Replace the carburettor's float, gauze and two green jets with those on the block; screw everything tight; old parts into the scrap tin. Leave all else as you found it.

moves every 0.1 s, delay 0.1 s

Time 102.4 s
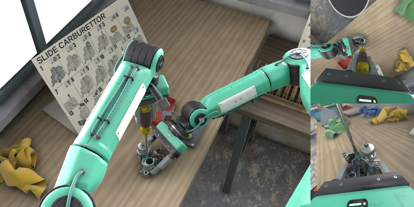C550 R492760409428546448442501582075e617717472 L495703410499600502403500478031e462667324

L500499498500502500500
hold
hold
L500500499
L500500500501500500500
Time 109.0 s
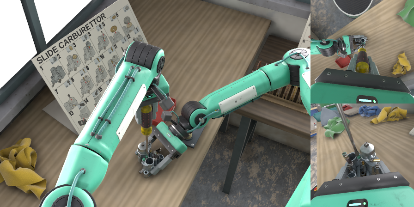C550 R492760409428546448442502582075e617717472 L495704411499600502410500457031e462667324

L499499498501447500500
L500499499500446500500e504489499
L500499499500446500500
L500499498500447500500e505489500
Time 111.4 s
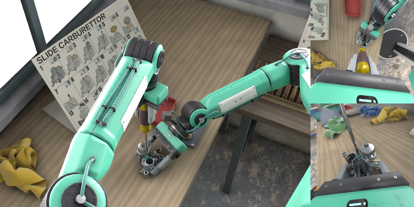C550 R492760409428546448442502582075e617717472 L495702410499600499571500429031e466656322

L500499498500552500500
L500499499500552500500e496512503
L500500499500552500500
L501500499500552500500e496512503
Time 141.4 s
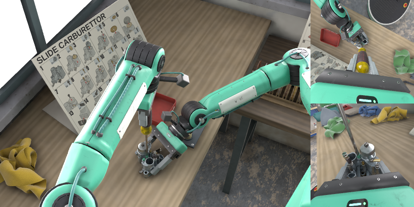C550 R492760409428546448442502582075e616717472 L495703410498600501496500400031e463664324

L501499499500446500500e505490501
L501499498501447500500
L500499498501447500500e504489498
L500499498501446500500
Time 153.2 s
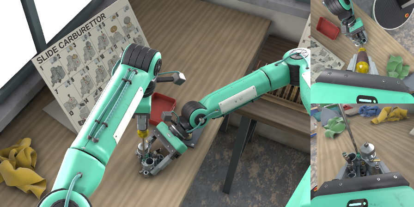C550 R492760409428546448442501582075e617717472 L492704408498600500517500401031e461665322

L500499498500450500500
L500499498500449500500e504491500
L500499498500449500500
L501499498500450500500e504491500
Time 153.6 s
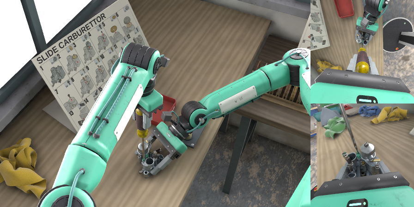C550 R492760409428546448442502582075e617717472 L492704408499600499580500440031e463661321

L500499498500450500500
L500499498500449500500e504490499
L500499498500449500500
L501498498499453500500
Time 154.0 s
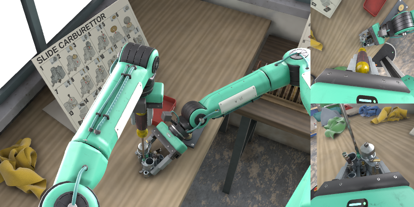C550 R492760409428546448442501582075e616717472 L492704408500600498599500512031e464656320

L500496498e504493500
L500493499500500500500
L500494498500525501500
L500497498500543500500
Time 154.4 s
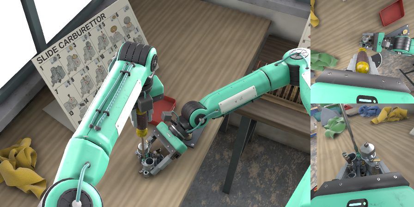C550 R492760409428546448442501582075e616717472 L492703408501600498594500535031e465655320

L500499499500551500500e496512504
L499499499500552500500
L500498498500552500500e497510503
L500499498500552500500
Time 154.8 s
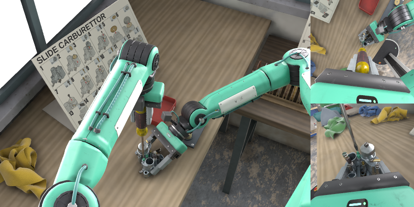C550 R492760409428546448442501582075e616717472 L492703408499600498592500461031e463660321

L500499498500552500500
L501499499500553500500e497512504
L500499499500552500500
L500500498500552500500e497510502
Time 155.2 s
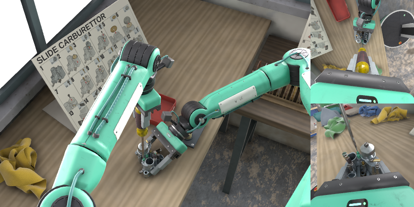C550 R492760409428546448442502582075e617717472 L492702408498600499537500407031e462665322

L500500498500552500500
L501500499500553500500e497510501
L501500499500553500500
L500500499500552500500
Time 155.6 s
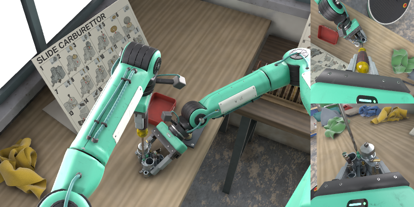C550 R492760409428546448442502582075e617717472 L492703408497600501460500408031e460669323

L500500498500552500500e498506500
L501500498500549499500e500495497
L501499498501531499500
L500500499501511500500
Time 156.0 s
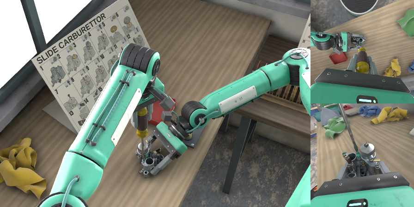C550 R492760409428546448442501582075e616717472 L492703408499600502409500458031e460669321

L501500500
L502499500
L503499500
L502499500
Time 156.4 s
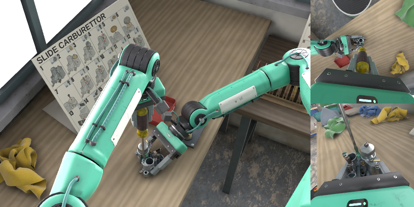C550 R492760409428546448442501582075e617717472 L492704408499600503408500461031e460669322

L501500499
L500501498
hold
hold
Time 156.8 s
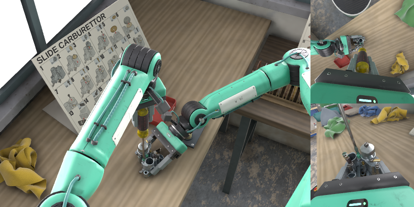C550 R492760409428546448442502582075e617717472 L493704408499600503408500461031e460669322

hold
L500499498500478499500e501495499
L499499498501455499500
L500499498501447500500e503490499
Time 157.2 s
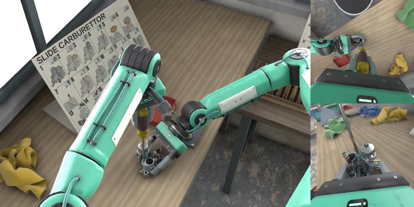C550 R492760409428546448442501582075e617717472 L492704408499600502419500442031e460667321

L500499498500447500500
L500499498500447500500e504490500
L500499498500447500500
L500499498500446500500e505489501
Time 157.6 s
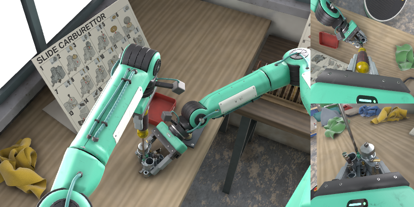C550 R492760409428546448442501582075e617717472 L492704408498600501485501401031e462663321

L500499498500446500500
L501499498500446501500e506489501
L500499498500446500500
L500499498500447500500e506489500
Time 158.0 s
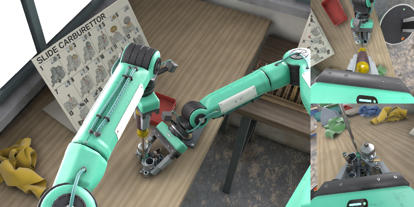C550 R492760409428546448442502582075e616717472 L493704408498600499562501421031e464658320

L500499498500447500500
L501499498500446500500e506488500
L500499498500446500500
L500499498500447500500e506488499
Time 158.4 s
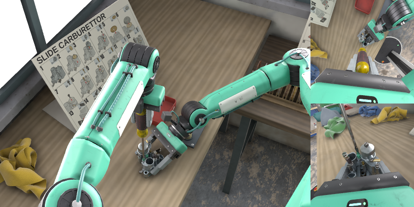C550 R492760409428546448442501582075e616717472 L492704408500600498599500490031e466652319

L500498498500451500500
L501495498499472500500
L500493498499499500500
L500494498500525501500e499504503
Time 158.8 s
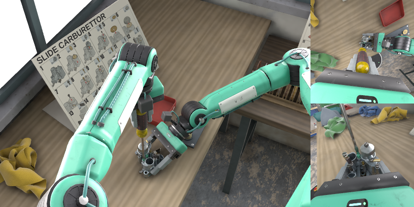C550 R492760409428546448442501582075e616717472 L493703408501600497591500542031e468649319

L500497499500543500500e496510502
L500498499500551500500
L500499499500553500500e494514504
L500499498500552500500
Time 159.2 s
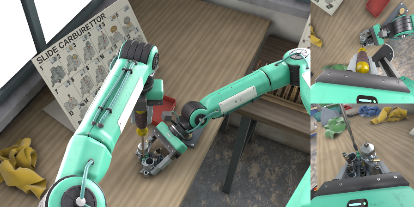C550 R492760409428546448442502582075e617717472 L492702408499600497598500480031e466654320

L500499498500552500500e495512502
L500499498500552500500
L500499499500552500500e496512503
L500500499500553500500
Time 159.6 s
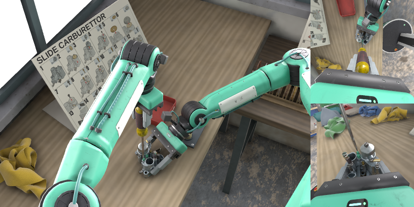C550 R492760409428546448442502582075e617717472 L492702408498600499555500417031e464659321

L500500499500553500500e495513502
L500500498500552500500
L500499498500552500500e496512501
L501500499500553500500
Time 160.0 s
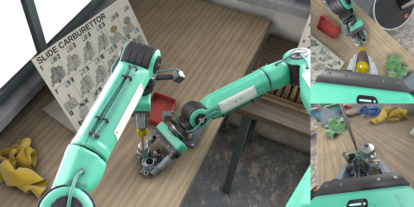C550 R492760409428546448442501582075e617717472 L492703408497600501479500402031e461664321

L501500499500553500500e496512501
L501500499500552500500
L500500498500549500500e497510501
L501500498500531500500
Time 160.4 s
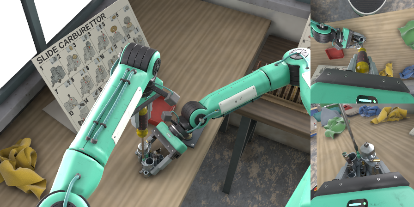C550 R492760409428546448442501582075e617717472 L492703408498600502416500445031e460668322

L501500499
hold
L502500500500500499500
L502499500
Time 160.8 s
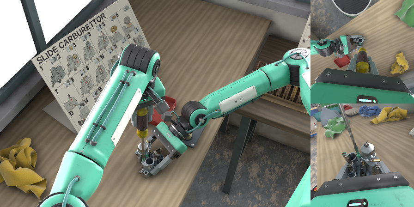C550 R492760409428546448442502582075e617717472 L492703408499600503408500461031e460669322

L502499500
L501500499501500500500
L500501498
hold
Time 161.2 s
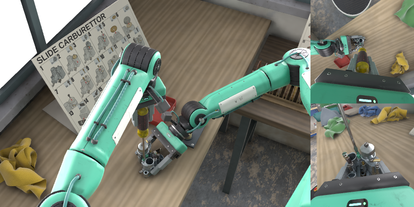C550 R492760409428546448442501582075e617717472 L493704408498600502408499461031e460669322

hold
hold
L500499498501478500500
L499499498501455500500e502492499
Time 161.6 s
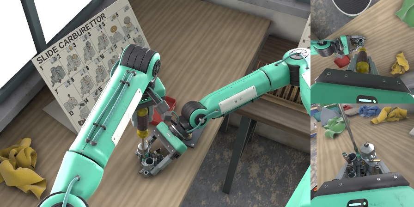C550 R492760409428546448442502582075e617717472 L493704408499600502409500458031e460669322

L499499498501447500500
L500499498500447500500e504490500
L500499498500447500500
L500499498500446500500e504490501
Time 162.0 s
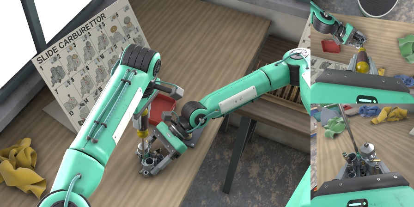C550 R492760409428546448442501582075e617717472 L492704408498600501466500406031e461664321

L500499498500446500500
L501499498500447500500e505489501
L501499498500447501500
L500499498500446500500e506489501
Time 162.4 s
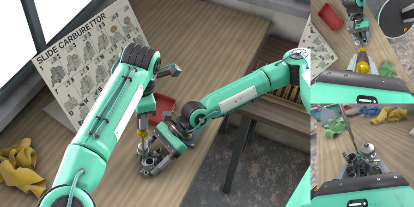C550 R492760409428546448442501582075e617717472 L492704408498600499544500410031e463659321

L500499498500446500500
L500499498500446500500e505490500
L500499498500447500500
L500499498500447500500e506488499
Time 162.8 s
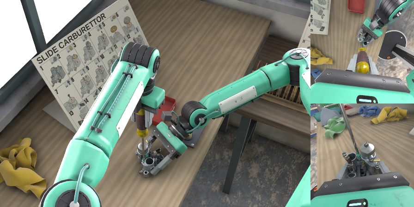C550 R492760409428546448442501582075e616717472 L492704408499600498595500470031e465654320

L500499498500446500500
L501498498500450501500
L500495498500473501500e505492500
L500493498500500500500e503497501
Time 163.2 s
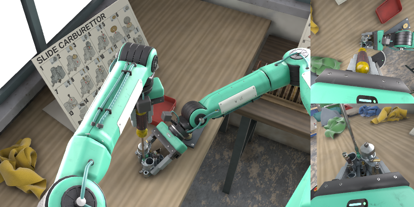C550 R492760409428546448442501582075e616717472 L493704408501600498591500542031e467650319

L500494498500525500500e499505504
L500497499500543500500e495512504
L499498499500551500500
L500499499500552500500e495514505
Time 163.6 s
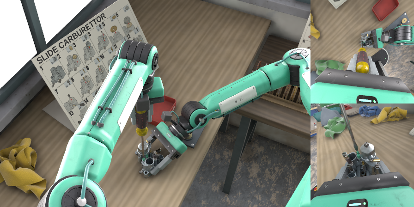C550 R492760409428546448442502582075e617717472 L492702408500600498600500499031e466653320

L500499498500552500500
L500499498500552501500e495512503
L500499498500553500500
L500499499500552500500e496512503
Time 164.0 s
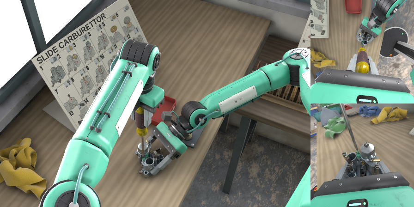C550 R492760409428546448442501582075e617717472 L492702408498600499570500429031e464658321

L500500499500552500500
L500499498500552500500e496511502
L501500498500553500500
L501500499500553500500e496512502
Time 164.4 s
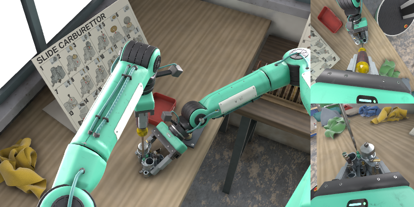C550 R492760409428546448442502582075e617717472 L492702408497600500499500400031e462663321

L500500499500552500500
L500500499500552500500e497511501
L501500498500552500500
L501500499500549500500
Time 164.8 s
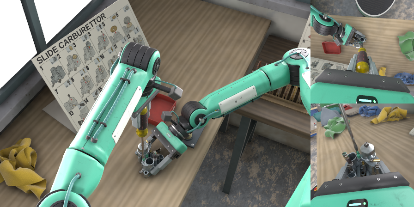C550 R492760409428546448442502582075e617717472 L492703408498600502428500430031e460668322

L501500499500531500500
L501501498500511500500
L501499499
L502499500
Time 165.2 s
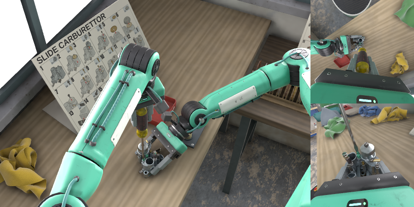C550 R492760409428546448442501582075e617717472 L492703408499600503408500461031e460670322

Le502498503
L502500500
L501500499501500499500
L500501498
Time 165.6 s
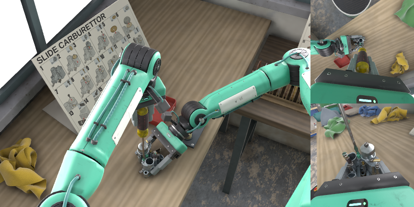C550 R492760409428546448442502582075e617717472 L493704409498600502408499461031e460669323

L499500498
hold
hold
hold
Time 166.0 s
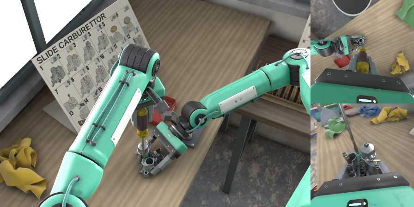C550 R492760409428546448442501582075e617717472 L492704408499600502408500461031e460670322

L500499498501478500500
L500499498501455500500e502492499
L500499498501447500500
L500499498500447500500e504490501
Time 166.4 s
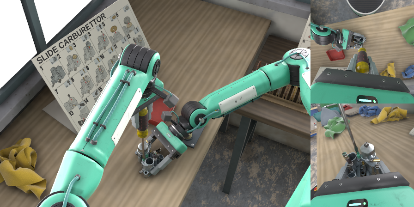C550 R492760409428546448442501582075e617717472 L492704408498600502440500420031e460667322

L500499498500447500500
L500499498500446500500e504490500
L500499498500446500500
L500499498500446500500e505489500
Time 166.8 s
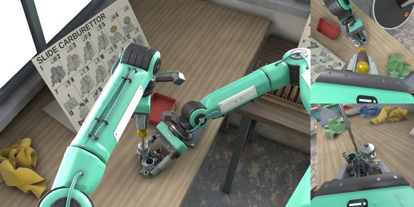C550 R492760409428546448442501582075e617717472 L492704408498600500516500401031e462663321

L500499498500447501500
L501499498500447501500e505489500
L500499498500446501500
L500499498500446500500e505489499
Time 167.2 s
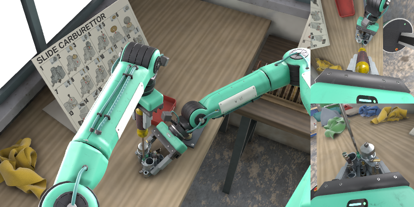C550 R492760409428546448442501582075e616717472 L492704408498600498582500443031e464657321

L500499498500446500500
L500499498500447501500e506489499
L500499498500447501500
L500498498500451500500e506488499
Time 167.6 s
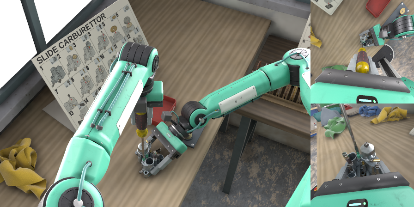C550 R492760409428546448442502582075e616717472 L492704408501600498598500519031e466652319

L500495498500472500500
L501493498500499501500
L500494499500525501500
L500497499500543500500e496512505
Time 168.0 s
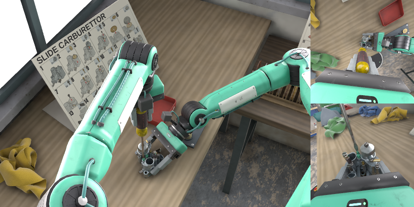C550 R492760409428546448442501582075e616717472 L492702408500600498596500527031e467651319

L499499498500551500500
L500499498500552500500e495513504
L500499499500553500500
L500499499500553500500e495513503
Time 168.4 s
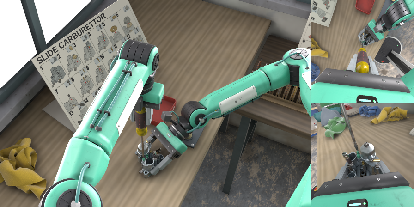C550 R492760409428546448442501582075e617717472 L492702408499600498588500452031e465656320

L500499498500552500500
L500499498500552500500e496512503
L500499499500552500500
L500499499500552500500e496511502
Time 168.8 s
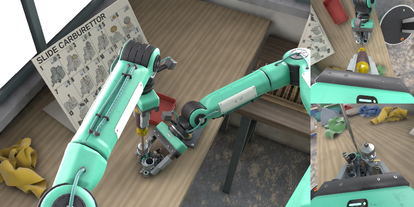C550 R492760409428546448442501582075e617717472 L492702408498600500528500404031e463661321

L500500498500553500500
L501500498500552500500
L501501499500552500500e497512502
L501500499500552500500
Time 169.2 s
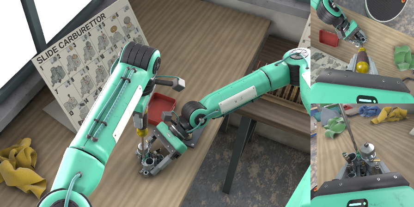C550 R492760409428546448442502582075e617717472 L492703408498600501452500412031e461666322

L500500499500553500500e497511501
L500500499500549500500
L501500498500531500500
L501500498
